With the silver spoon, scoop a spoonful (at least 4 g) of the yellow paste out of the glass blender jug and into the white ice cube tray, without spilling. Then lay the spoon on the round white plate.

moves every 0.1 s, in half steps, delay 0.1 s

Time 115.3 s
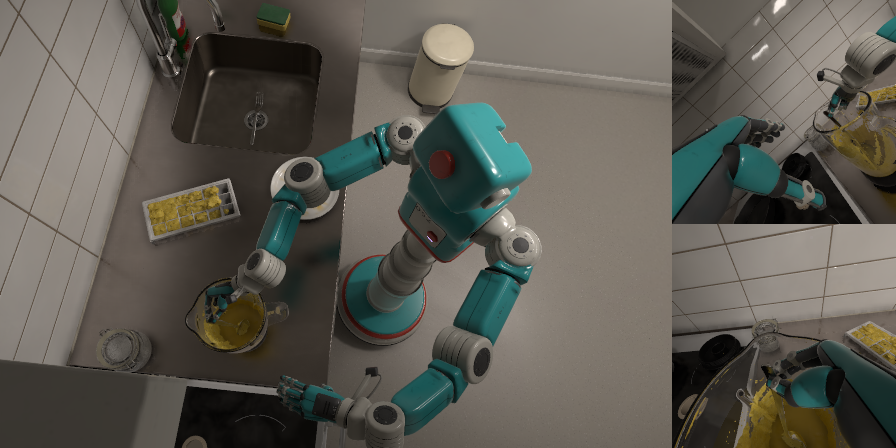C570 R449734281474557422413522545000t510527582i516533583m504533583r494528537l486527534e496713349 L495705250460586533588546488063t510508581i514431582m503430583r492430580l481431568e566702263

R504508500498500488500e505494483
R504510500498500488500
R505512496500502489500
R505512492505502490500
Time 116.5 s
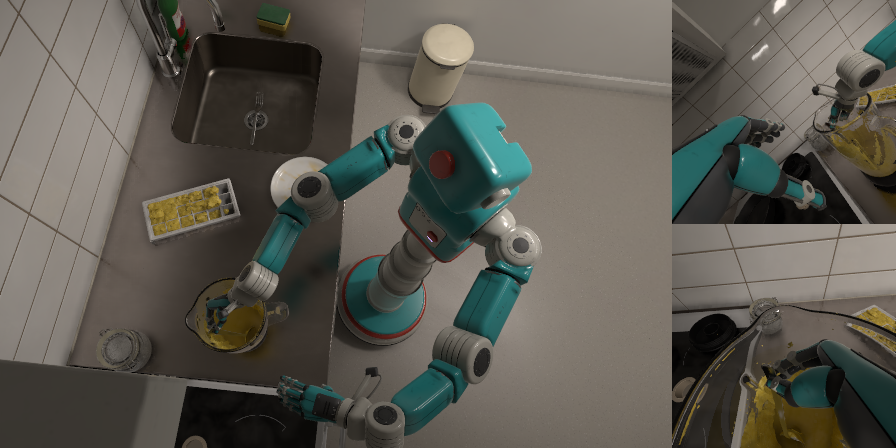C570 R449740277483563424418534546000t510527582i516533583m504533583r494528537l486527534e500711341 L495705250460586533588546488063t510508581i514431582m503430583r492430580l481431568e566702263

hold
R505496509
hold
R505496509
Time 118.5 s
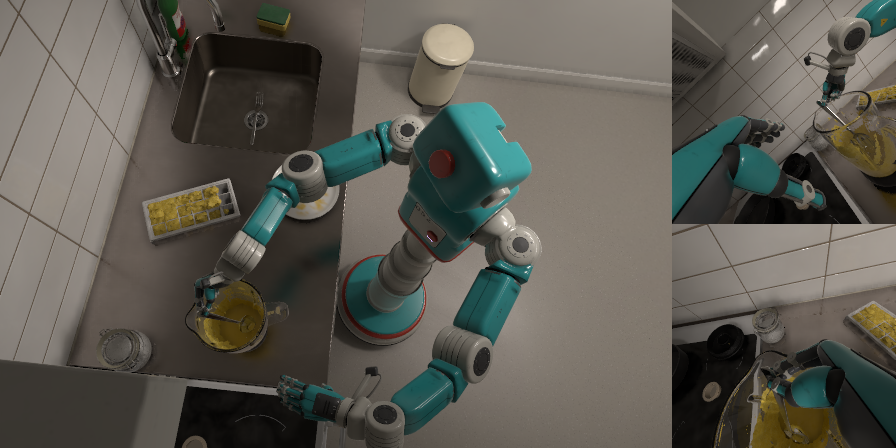C570 R444721285489550414426553541000t509527582i516533583m504534583r494528537l486527534e494703350 L495705250460586533588546488063t510508581i514431582m503430583r492430580l481431568e566702264

R477442543477516472500
R484446542478520474500
R486452543479522473500
R491464544480524475500
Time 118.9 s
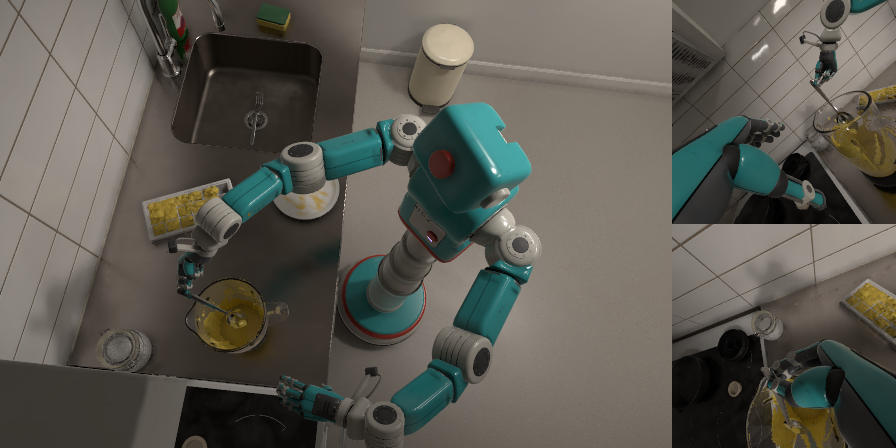C570 R438708293487537408444574538000t509526582i517532582m504534583r494528537l486527534e494696351 L495705250460586533588546488063t510508581i514431582m503430583r492430580l481431568e566702263

R497474544480526475500
R503484542483526477500
R507492536486524480500
R508498523491516488500t508526484m498484488
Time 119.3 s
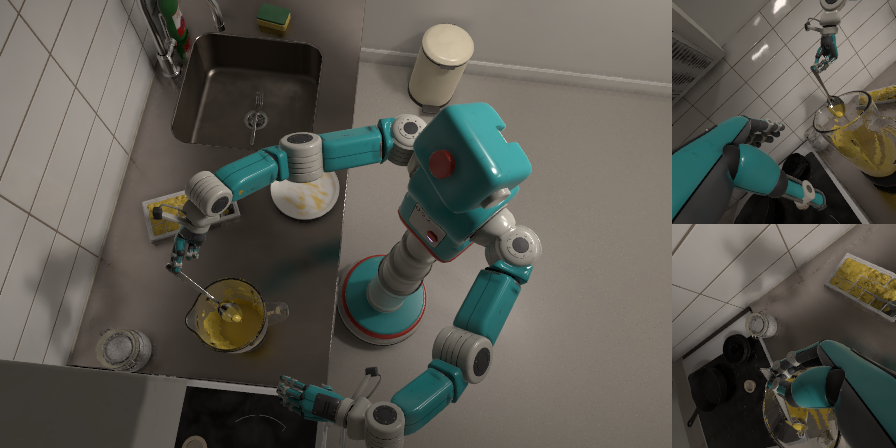C570 R436703301475528407465587536000t509526582i517532582m504534583r494528537l486527534e492696357 L495705250460586533588546488063t510508581i514431582m503430583r492430580l481431568e566702264

hold
hold
hold
hold
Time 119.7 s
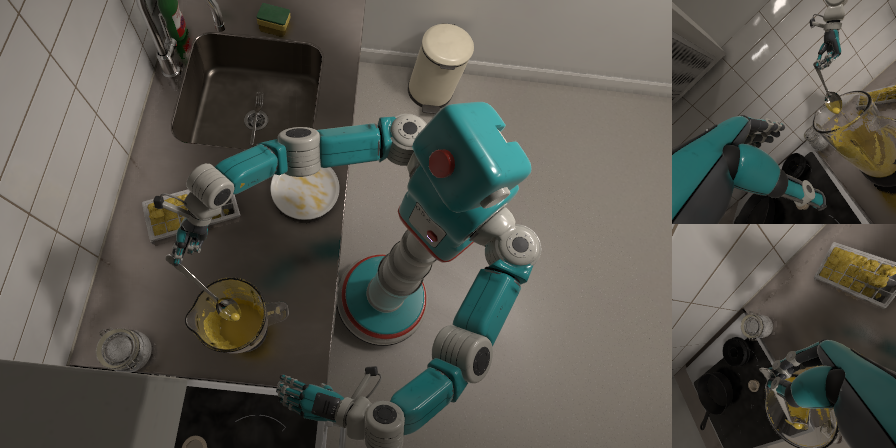C570 R436703303472527408470589535000t509526582i517532582m505534583r494528537l486527534e492696358 L495705250460586533588546488063t510508581i514431582m503430583r492430580l481431568e566702264

hold
R507500502
R508500499
hold
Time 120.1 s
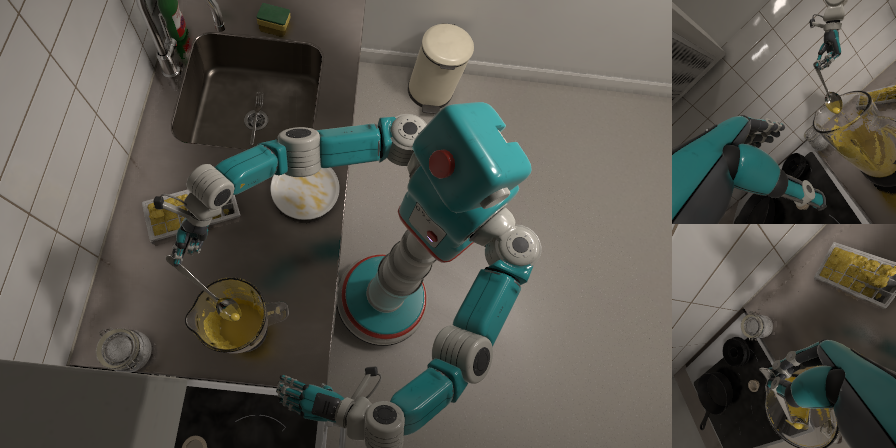C570 R436703302472527408470589535000t509526582i517532582m505534583r494528537l486527534e492696358 L495705250460586533588546488063t510508581i514431582m503430583r492430580l481431568e566702264

hold
hold
R510488515498506501500
R514476527498512501500
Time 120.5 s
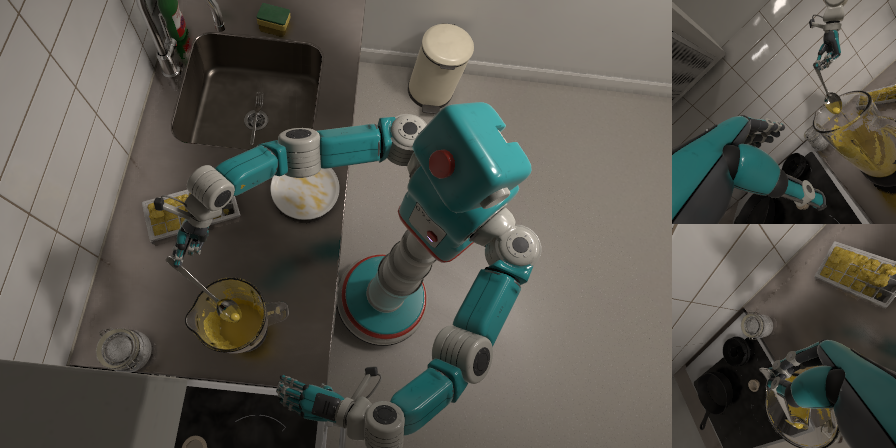C570 R436703302471527408470589535000t509526582i517532582m505534583r494528537l486527534e492697359 L495705250460586533588546488063t510508581i514431582m503430583r492430580l481431568e566702264

R518470536496514501500
R520466537496516500500
R518470542497518499500
R513476546498518501500
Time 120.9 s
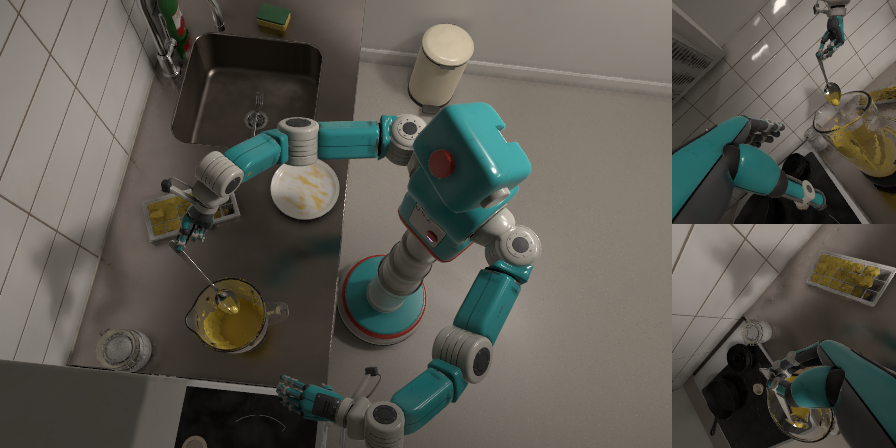C570 R439696310461524411474590536000t509526582i517532582m505534583r494528537l486527534e491697367 L495705250460586533588546488063t510508581i514431582m503430583r492430580l481431568e566702264

R506486557498518501500
R502494568500518500500t508527483
R500500575500518500500
R499504577500518500500
